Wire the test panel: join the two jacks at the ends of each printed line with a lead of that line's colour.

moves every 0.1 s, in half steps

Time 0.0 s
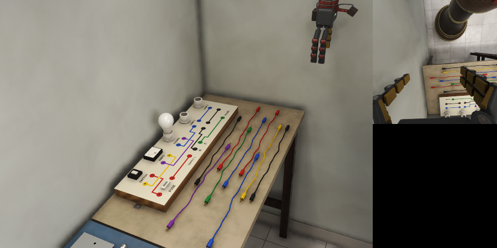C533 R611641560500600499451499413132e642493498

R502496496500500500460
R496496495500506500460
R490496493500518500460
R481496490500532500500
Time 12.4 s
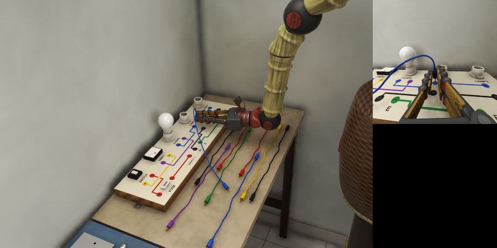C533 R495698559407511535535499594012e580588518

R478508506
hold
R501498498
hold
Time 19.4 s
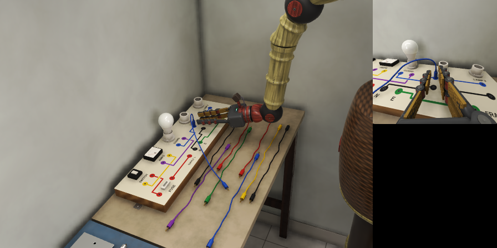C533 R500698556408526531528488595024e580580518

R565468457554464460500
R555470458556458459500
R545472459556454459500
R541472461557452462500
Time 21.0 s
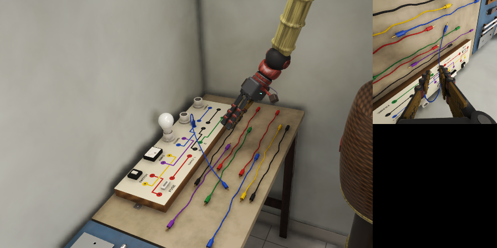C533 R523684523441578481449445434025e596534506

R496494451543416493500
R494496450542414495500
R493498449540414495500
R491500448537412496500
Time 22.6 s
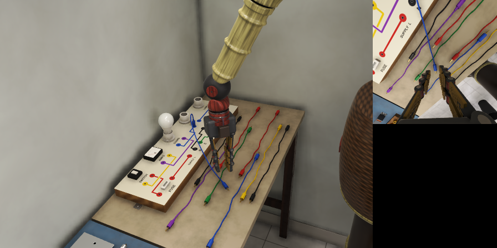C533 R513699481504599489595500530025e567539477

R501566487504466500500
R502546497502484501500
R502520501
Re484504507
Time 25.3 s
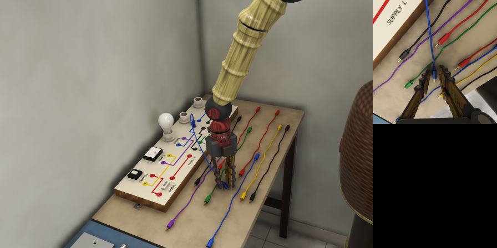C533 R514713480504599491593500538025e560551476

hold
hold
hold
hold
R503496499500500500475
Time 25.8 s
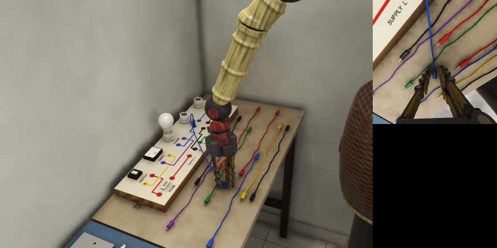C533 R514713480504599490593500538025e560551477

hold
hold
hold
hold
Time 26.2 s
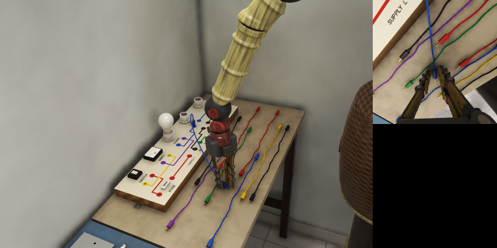C533 R514713480504599490593500538021e560551477

hold
hold
hold
hold
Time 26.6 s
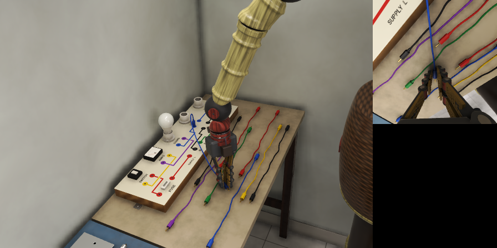C533 R514713480504599490593500538012e560551477

hold
hold
hold
R502474501
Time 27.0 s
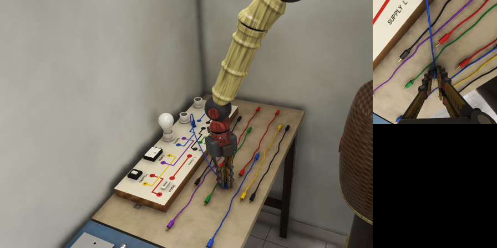C533 R514713480504599490593500538012e560551477

R501448505503500502500
R493422524520500509500
R488416537536502514500e533438464
R480428542544502516500
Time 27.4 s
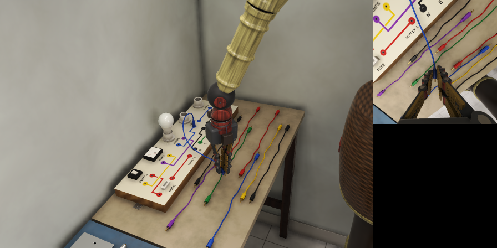C533 R512698485496600506593501537012e566539473

R479448541546502516500
R478464542546500516500
R477470547549498519500
R479474548554494522500
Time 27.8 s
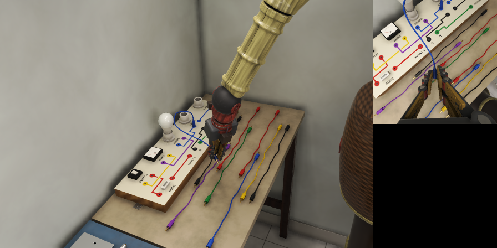C533 R507692494485592537592500538012e575540465

R483480545555486525500
R485486542556480528500
R489496538553476529500
R490502533550472529500e480552486
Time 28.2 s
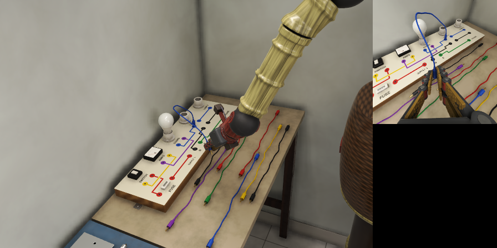C533 R504690502463568563586500551012e584552459

R491508532546468532500e463558499
R488512532543464534500e458572513
R481516537540462535500
R467514545539464537500
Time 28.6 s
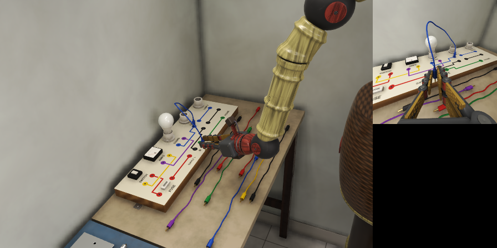C533 R499693510435538566571500570012e578564461

R453512556531470534500
R439512561522478526500
R425508565514484520500
R423508564511490513500
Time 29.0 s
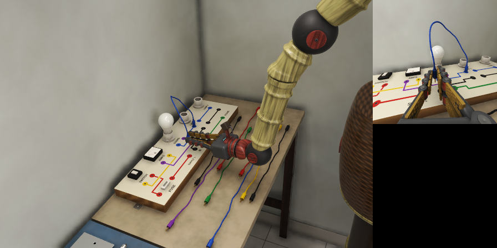C533 R486696522421516560561501579012e575584472

R435510555508494510500
R453510540e450536534
R474510524
hold
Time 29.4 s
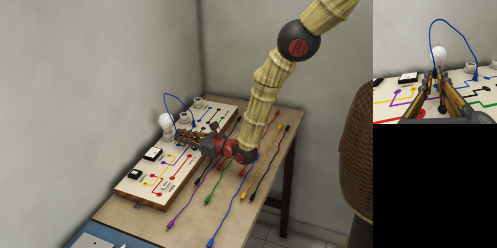C533 R476698529420512559559501581012e567591479

R501500503500500500500
hold
hold
hold
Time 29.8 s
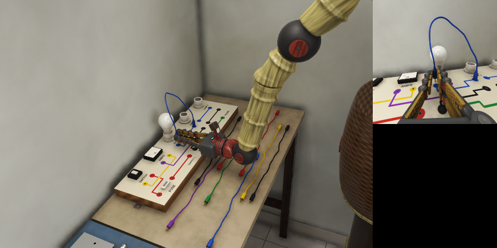C533 R476698529420512559559501581012e567592479

hold
R503502502502500501500
R506508501503500502500
R506512501503500502500
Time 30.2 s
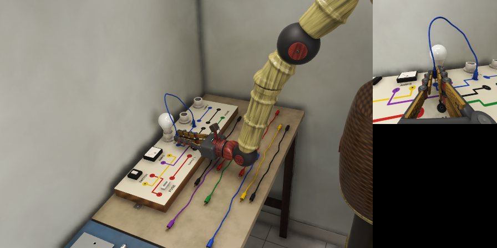C533 R477700529420510559559500581012e567593479

R504512500
R503508502
R503506502
R501500503
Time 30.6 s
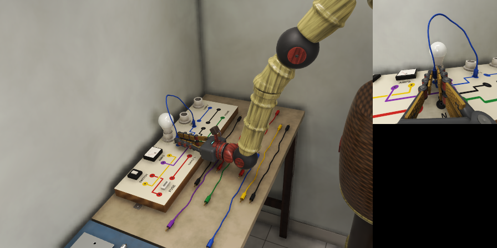C533 R477702529420510559559500581012e567596479

hold
R502500501
R504502500
R504506500
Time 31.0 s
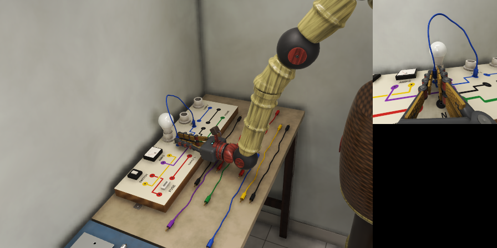C533 R477702529420510559559500581012e567597479

R502510501
hold
hold
hold
hold
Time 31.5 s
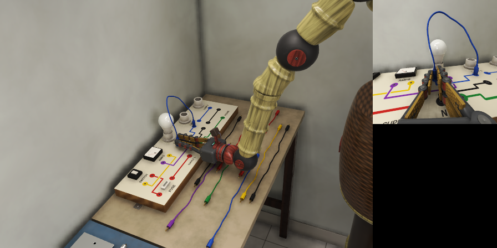C533 R477704529420510559559500581012e567598479

R502496501500500500510
R502496501500500500507
hold
hold
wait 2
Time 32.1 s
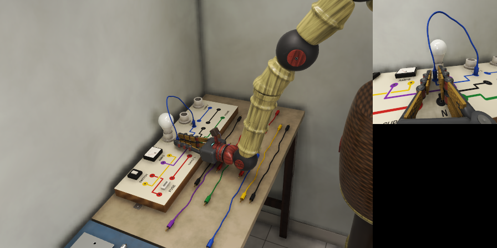C533 R477704529420510559559500581019e567598479

hold
R500486504496500495500
R496476507492500490500
R493466508491500488500
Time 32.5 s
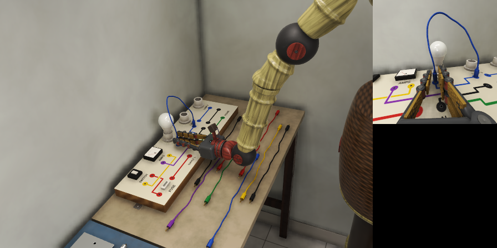C533 R476701530420515559559500581019e567594480

R499472506491500488500
R500480504
hold
hold
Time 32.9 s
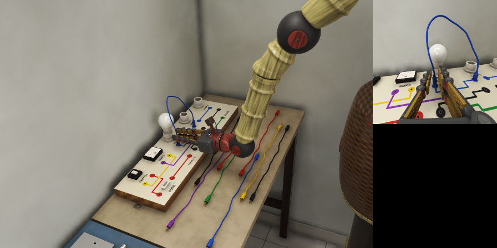C533 R475698531421521558559500581019e567586480

R502496501500500500488
hold
hold
hold
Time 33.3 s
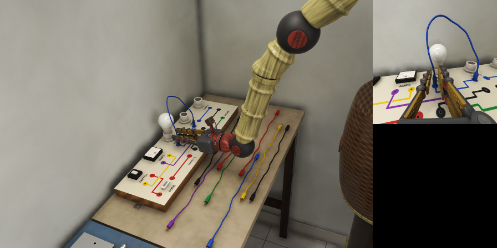C533 R475698530421521558559500581018e567586480

hold
hold
hold
hold
hold
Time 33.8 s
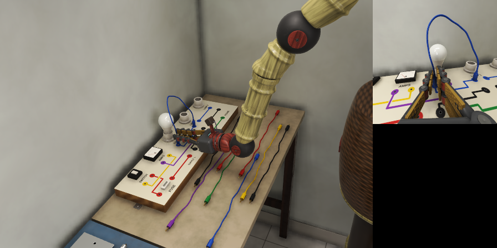C533 R475698531421521558559499581009e567586480

R503504499
R505514499
R506524497
R509532496
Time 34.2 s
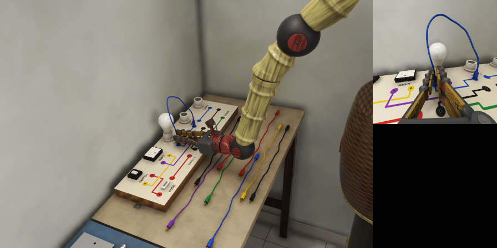C533 R475700531421519558559499580009e566588480

R511536497
R512540495
hold
R512540495
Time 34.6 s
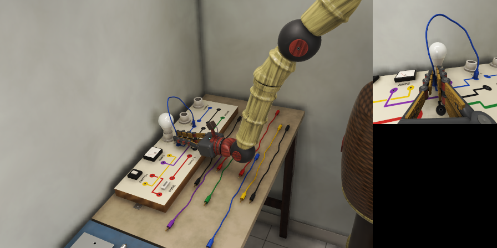C533 R475700530421516559560500580009e566592480

hold
hold
R507520500
R502502501493498492511
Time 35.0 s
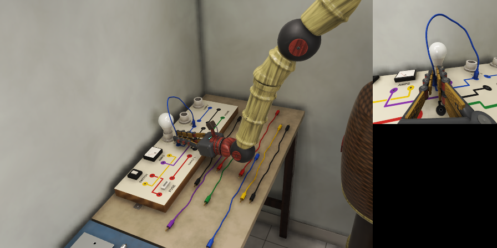C533 R475700530421517559559500580009e566592480

R502498501
R502498501496500495500
hold
hold
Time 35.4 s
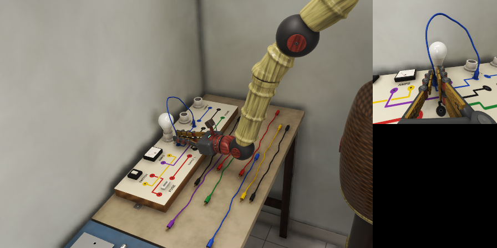C533 R475700531421520558559500580013e566589480

hold
hold
hold
hold
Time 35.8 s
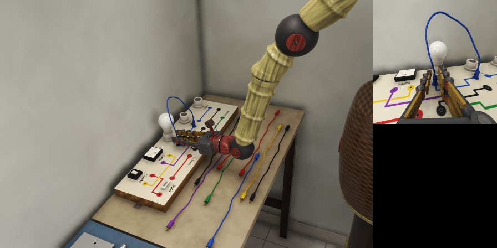C533 R475701531421521558559500581020e566588480

hold
hold
R521492487497500501505
R541486473492504502500
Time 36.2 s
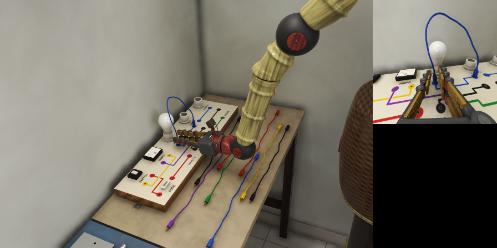C533 R478700529421522558559501580020e567587480

R561476459473516507500
R568468454451528513500
R566464458439538518500
R560466465435544520500
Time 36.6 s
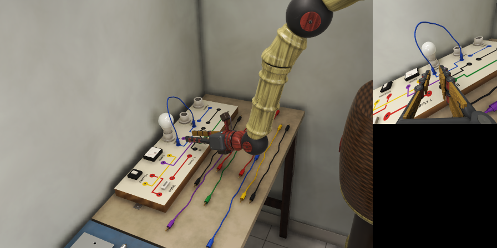C533 R491694521431535563572531562025e570572473

R551468472436548523500
R549470475438550524500
R547472479438554526500
R544472480440558527500
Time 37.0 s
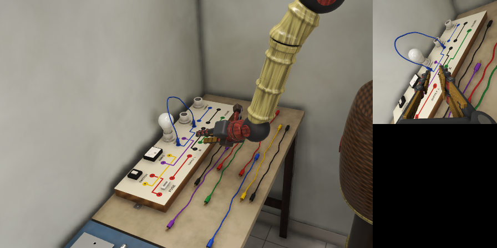C533 R500689516446553565578561514025e575556467

R541474482443560530500
R538476487446562529500
R535480492448566530500
R533482496450570531500
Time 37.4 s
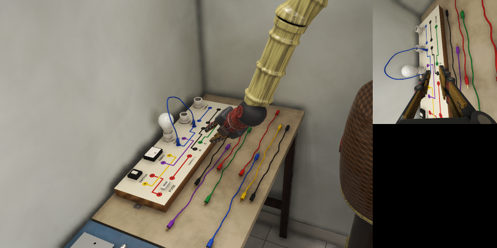C533 R508685514462568563558570458025e580545465

R529486498454572531500
R527486502457574530500
R524488507459576531500
R521490512460578532500
